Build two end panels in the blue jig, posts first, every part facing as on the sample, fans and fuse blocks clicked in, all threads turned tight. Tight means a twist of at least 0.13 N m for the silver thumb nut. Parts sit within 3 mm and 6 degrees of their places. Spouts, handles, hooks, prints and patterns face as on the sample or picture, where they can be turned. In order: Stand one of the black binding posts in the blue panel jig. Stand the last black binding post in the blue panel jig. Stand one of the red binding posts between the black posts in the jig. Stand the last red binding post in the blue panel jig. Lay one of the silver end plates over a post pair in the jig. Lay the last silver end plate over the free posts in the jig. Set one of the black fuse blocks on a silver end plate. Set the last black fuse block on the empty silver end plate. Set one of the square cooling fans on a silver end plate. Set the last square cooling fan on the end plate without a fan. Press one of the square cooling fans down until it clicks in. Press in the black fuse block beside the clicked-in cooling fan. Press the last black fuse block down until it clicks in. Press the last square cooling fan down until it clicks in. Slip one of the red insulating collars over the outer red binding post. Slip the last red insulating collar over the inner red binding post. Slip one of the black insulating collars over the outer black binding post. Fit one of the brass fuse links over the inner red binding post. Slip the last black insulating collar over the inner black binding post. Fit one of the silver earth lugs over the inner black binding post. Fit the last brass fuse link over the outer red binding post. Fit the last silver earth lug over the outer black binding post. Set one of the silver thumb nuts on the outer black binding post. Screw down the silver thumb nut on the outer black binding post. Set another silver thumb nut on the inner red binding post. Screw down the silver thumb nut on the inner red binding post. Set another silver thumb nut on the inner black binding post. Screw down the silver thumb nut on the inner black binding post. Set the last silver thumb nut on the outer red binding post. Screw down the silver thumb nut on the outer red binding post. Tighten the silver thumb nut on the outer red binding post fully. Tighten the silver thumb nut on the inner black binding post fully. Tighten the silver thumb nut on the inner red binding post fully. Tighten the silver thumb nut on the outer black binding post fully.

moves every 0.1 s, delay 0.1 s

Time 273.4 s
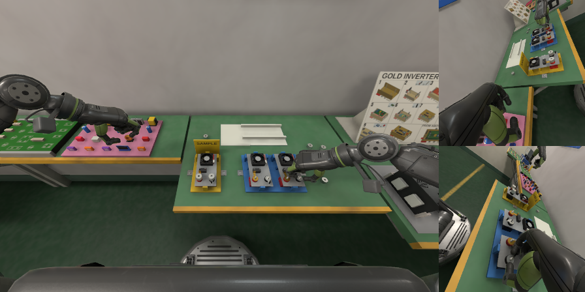C549 R569614312500600500406500535012t517526608i519560608m506545564r490542558l478541552e632552245 L423587332500600500417500444015t517474606i517432608m506456574r490460566l479461560e366551257 E500550

Rt500500499i499507499m500499507
Rm500500506r500500504l501498504
Ri499500500m500500505r500501503
Rt500501500r500500502l501499503
R501494499r500500502
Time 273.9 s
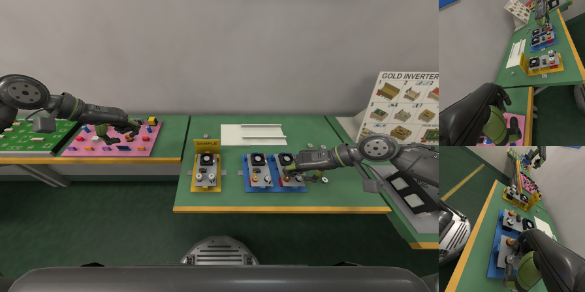C549 R569614312500600500406500535017t517524607i517569608m506543573r490541564l479539558e632552245 L423587332500600500417500444015t517474606i517432608m506456574r490460566l479461560e366551257 E500550

R502485500501499500500m500500501
R512482501500493500500r500499501l500500501
R528489502500483500500r500499501
R539497503500476501500
R544504503500473501500
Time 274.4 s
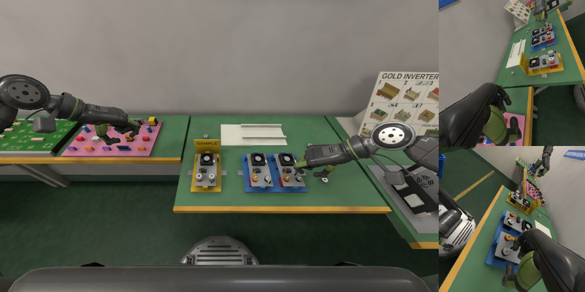C549 R577609313500600501402500519016t517525607i517569608m506543574r490540566l479539560e632552245 L423587332500600500417500444015t517474606i517432608m506456574r490460566l479461560e367551257 E500550

R542508503500473500500
R537510503500476499500
R527511502500482499500
R516512501500489499500
R506510500500495499500
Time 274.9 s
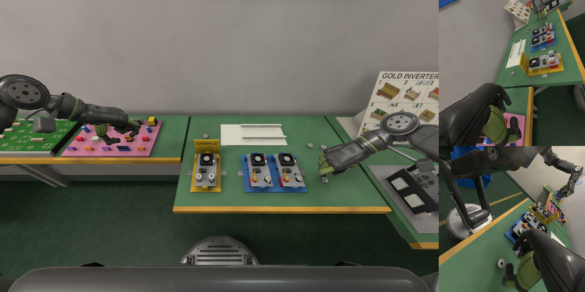C549 R595614314499600501402500478016t517525607i517569608m506543574r490540566l479539560e631553251 L423587332500600500417500444015t517474606i517432608m506456574r490460566l479461560e366551256 E500550

hold
R500500499
R500499499
hold
R500504500
R500512500
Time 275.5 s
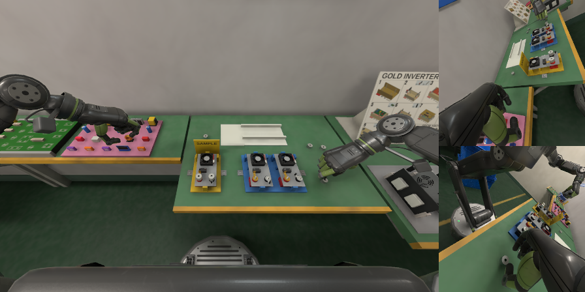C549 R596616314500600501403500476016t517525607i517569608m506543574r490540566l479539560e631554252 L423587332500600500417500444015t517474606i517432608m506456574r490460566l479461560e366551257 E500550

R500515500
R500513500
R500508500
R500504499
hold
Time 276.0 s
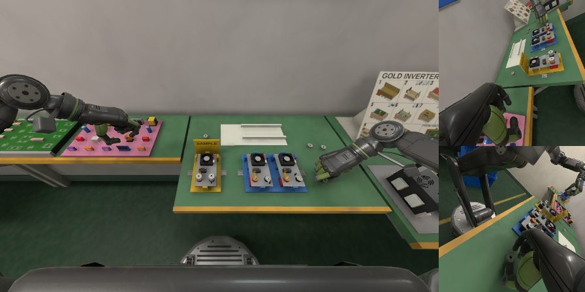C549 R596623314500600501403500476016t517525607i517569608m506543574r490540566l479539560e630555254 L423587332500600500417500444015t517474606i517432608m506456574r490460566l479461560e366551256 E500550

hold
hold
Rt500505500i500495500
hold
Ri500495500
Ri500495500
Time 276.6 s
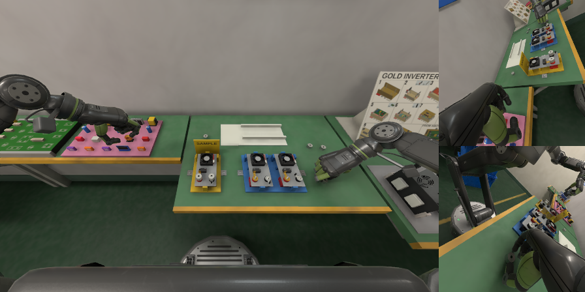C549 R596623314500600501403500476011t517529607i517565608m506543574r490540566l479539560e630555254 L423587332500600500417500444015t517474606i517432608m506456574r490460566l479461560e366551257 E500550

Rt500501500i500495500
Rt500497500i501495500
Rt500496500i501495500
Ri501494500
Ri500495500
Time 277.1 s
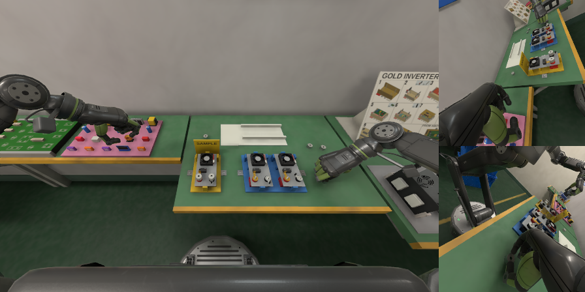C549 R596623314500600501403500476009t517528607i518559608m506543574r490540566l479539560e630555254 L423587332500600500417500444015t517474606i517432608m506456574r490460566l479461560e366551257 E500550

Rt500501500i500499500
Rt500504499i500498498m500500499l500500499
Rt501506498i501497497m500500497r500500498l500500498
Rt500504498r500500497l501500497
Rt500504498i501493497m500500497
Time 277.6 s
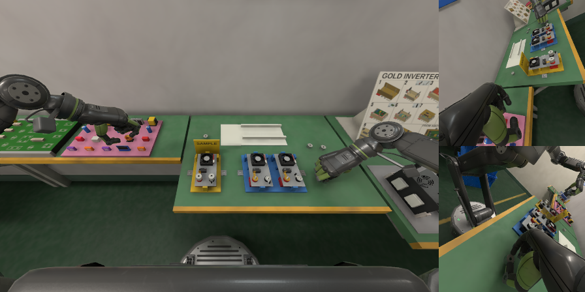C549 R596623314500600501403500476008t518528607i518558609m506543573r490540565l478539559e630555254 L423587332500600500417500444015t517474606i517432608m506456574r490460566l479461560e366551257 E500550

Ri501492496m500500497r500500497l501501497
Rt499504498m500500497r500500497
hold
R500497500t499505497i502490495m500500497r500500497l500500498
R499493500
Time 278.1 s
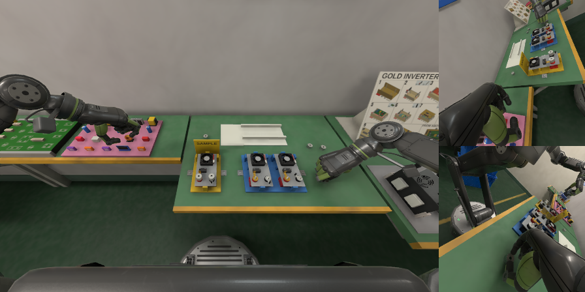C549 R596622314500600501403500476007t518530607i518559609m506543568r490540561l479540555e630555254 L423587332500600500417500444015t517474606i517432608m506456574r490460566l479461560e366551257 E500550

R497488499500495500500
R495485498500487500500m500500497r500501498l500501498
R491485498500478500500e496497518
R487487498500471500500
R486489498500467500500m500501499r499501499l500501499
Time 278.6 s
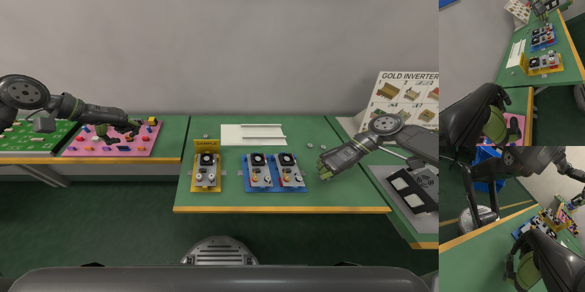C549 R594617314500600501409500459006t518530608i518559609m506544564r491541558l479541552e630555257 L423587332500600500417500444015t517474606i517432608m506456574r490460566l479461560e366551257 E500550

R485491497499466500500
R485491497500465500500
R485491497500465500500t498504496m500501499r500501499
R485492497500465500500
R485492497500465500500e488498523
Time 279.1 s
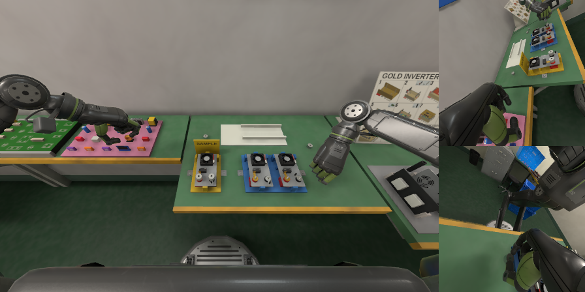C549 R586612313499600501452501413007t518530608i518559609m506545563r490542557l478542551e625555270 L423587332500600500417500444015t517474606i517432608m506456574r490460566l479461560e366551256 E500550

R486492497500465500500e488493522
R486492497500466500500e487488522
R485491497500465500500e487482521 Le499499500
R485491497500465500500e485476520
R485492496500465500500e485473518
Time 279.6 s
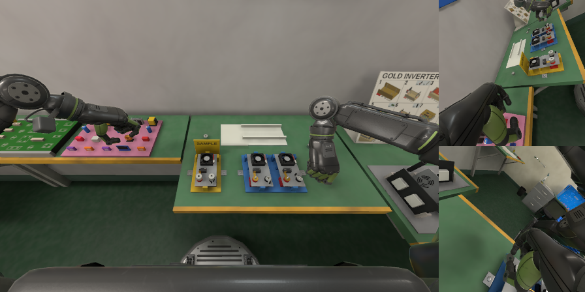C549 R578608312499600501515501401007t518530608i518559609m506545563r490542556l478542551e618550281 L423587332500600500417500444015t517474606i517432608m506456574r490460566l479461560e367551256 E500550

R486493496500466500500e483472517
R487494497500467500500e483473515
R488497497500470500500e487481511
R490501498500477500500e490492509
R494506498500486500500e493500507
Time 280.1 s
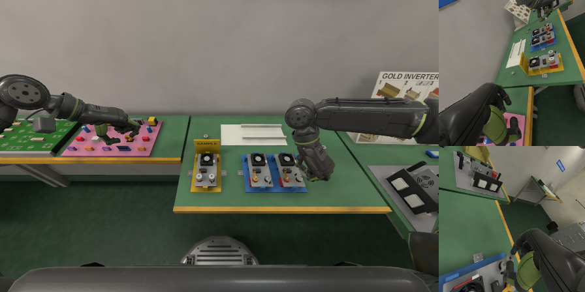C549 R571605311499600501571501429007t518530608i518559609m506545563r490542556l478542551e611537290 L423587332500600500417500444015t517474606i517432608m506456574r490460566l479461560e367551256 E500550

R498507498500493501500
hold
hold
R500499499500500500500
hold
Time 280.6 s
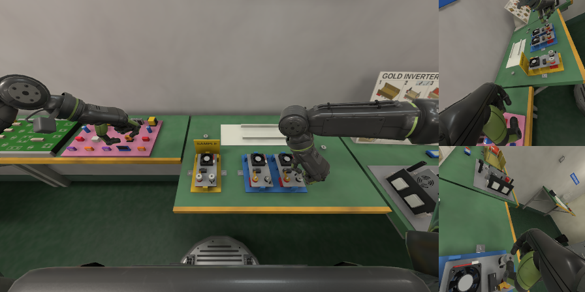C549 R569608310499600500580501440007t518530608i518559609m506545563r490542556l478542551e609537292 L423587332500600500417500444015t517474606i517432608m506456574r490460566l479461560e367551256 E500550

hold
R501501499501500500500
R502502499
R501503499501500500500
R501504499
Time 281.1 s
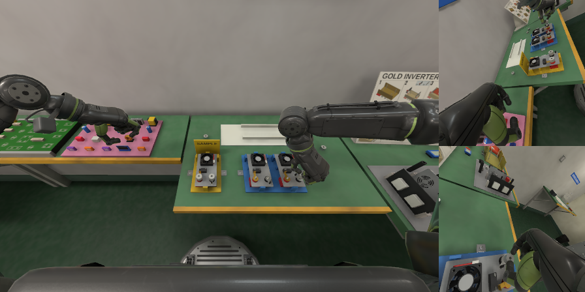C549 R569608310499600501580501440007t518530608i518559609m506545563r490542556l478542551e609538291 L423587332500600500417500444015t517474606i517432608m506456574r490460566l479461560e367551256 E500550

R501505499
R501505499t497504496i502489494r500501499
hold
hold
hold
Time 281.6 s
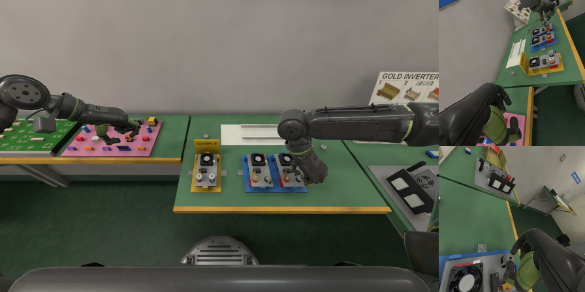C549 R569611310499600501580502440007t518530607i518559610m506545563r490543556l478542551e609539292 L423587332500600500417500444015t517474606i517432608m506456574r490460566l479461560e367551256 E500550

R499501500500524500500
R498501501500549500500e505505496
R498501502499560500500
R499501502500561500500
R500501502500561501500e520507478
